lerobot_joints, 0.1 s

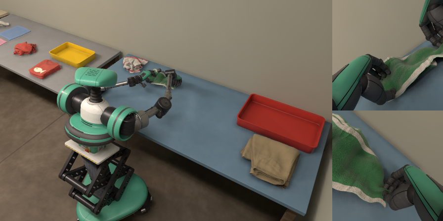R joints 91 14 -62 47 51 -62 26, 777 -99 16, -1 7 -100, 100 10 0, 0, tips 16 43 120, 20 58 123, 5 56 122, -12 59 122, -28 61 109. L joints 68 31 -59 88 -6 -42 67, 750 79 31, 63 -11 -77, -76 10 -64, 35, tips 15 -22 124, 21 -73 125, 4 -72 125, -13 -73 122, -28 -75 109. Torso joints 127. Base. Camera -620 -976 1296, 60 41 -68, 54 -84 -3
{"right_j1.pos": 91.2, "right_j2.pos": 14.1, "right_j3.pos": -61.5, "right_j4.pos": 47.4, "right_j5.pos": 50.6, "right_j6.pos": -61.5, "right_j7.pos": 25.9, "right_grip.pos": 0, "right_thumb_x.pos": 16.0, "right_thumb_y.pos": 42.7, "right_thumb_z.pos": 120.1, "right_index_x.pos": 20.4, "right_index_y.pos": 58.0, "right_index_z.pos": 123.3, "right_middle_x.pos": 4.5, "right_middle_y.pos": 56.1, "right_middle_z.pos": 122.1, "right_ring_x.pos": -12.4, "right_ring_y.pos": 58.7, "right_ring_z.pos": 121.6, "right_little_x.pos": -27.7, "right_little_y.pos": 60.6, "right_little_z.pos": 109.1, "left_j1.pos": 68.2, "left_j2.pos": 30.6, "left_j3.pos": -59.5, "left_j4.pos": 88.1, "left_j5.pos": -5.5, "left_j6.pos": -42.3, "left_j7.pos": 66.6, "left_grip.pos": 37, "left_thumb_x.pos": 15.0, "left_thumb_y.pos": -22.3, "left_thumb_z.pos": 123.7, "left_index_x.pos": 20.8, "left_index_y.pos": -72.8, "left_index_z.pos": 124.9, "left_middle_x.pos": 3.7, "left_middle_y.pos": -72.2, "left_middle_z.pos": 125.5, "left_ring_x.pos": -12.8, "left_ring_y.pos": -72.8, "left_ring_z.pos": 121.9, "left_little_x.pos": -27.7, "left_little_y.pos": -75.1, "left_little_z.pos": 109.3, "t1.pos": 126.6, "forward.pos": 0.0, "left.pos": 0.0, "turn_left.pos": 0.0}

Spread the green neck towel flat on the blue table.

{"right_j1.pos": 90.8, "right_j2.pos": 14.5, "right_j3.pos": -61.6, "right_j4.pos": 48.2, "right_j5.pos": 50.4, "right_j6.pos": -61.6, "right_j7.pos": 26.2, "right_grip.pos": 0, "right_thumb_x.pos": 20.7, "right_thumb_y.pos": 69.9, "right_thumb_z.pos": 103.6, "right_index_x.pos": 19.9, "right_index_y.pos": 39.9, "right_index_z.pos": 116.3, "right_middle_x.pos": 4.7, "right_middle_y.pos": 50.1, "right_middle_z.pos": 119.6, "right_ring_x.pos": -12.4, "right_ring_y.pos": 56.4, "right_ring_z.pos": 121.6, "right_little_x.pos": -27.7, "right_little_y.pos": 58.6, "right_little_z.pos": 109.1, "left_j1.pos": 68.1, "left_j2.pos": 30.5, "left_j3.pos": -59.5, "left_j4.pos": 87.9, "left_j5.pos": -5.7, "left_j6.pos": -42.1, "left_j7.pos": 66.7, "left_grip.pos": 41, "left_thumb_x.pos": 15.8, "left_thumb_y.pos": -19.0, "left_thumb_z.pos": 124.1, "left_index_x.pos": 20.8, "left_index_y.pos": -72.9, "left_index_z.pos": 124.8, "left_middle_x.pos": 3.7, "left_middle_y.pos": -72.5, "left_middle_z.pos": 125.7, "left_ring_x.pos": -12.8, "left_ring_y.pos": -72.8, "left_ring_z.pos": 122.0, "left_little_x.pos": -27.7, "left_little_y.pos": -75.6, "left_little_z.pos": 109.3, "t1.pos": 126.5, "forward.pos": 0.0, "left.pos": 0.0, "turn_left.pos": 0.0}
